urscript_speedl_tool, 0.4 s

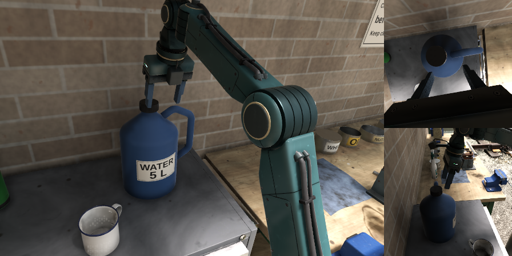R -57 249 607, -14 96 25, 87 0 50, 70. Camera 548, 3 47 88, 100 -7 0

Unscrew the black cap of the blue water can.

speedl(in_tool([0.062, -0.041, 0.043, 0.01, -0.21, -0.04]), a=5)
rq_move(98)
